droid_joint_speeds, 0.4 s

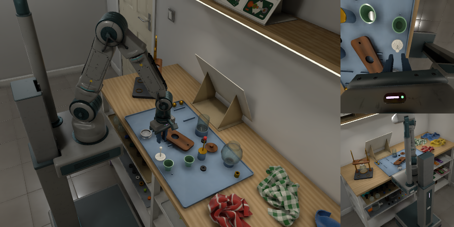R joints 37 16 3 136 -2 28 -131, 337 -189 133, 0 0 -100, -99 -15 0, 22. Torso joints 601. Base. Camera -140 -964 1024, 43 65 -63, 86 -51 7

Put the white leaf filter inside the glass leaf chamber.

[-0.01, 0.20, -0.02, 0.03, -0.03, -0.24, 0.02, 0.80, 0.000, 0.000, 0.000, 0.000]
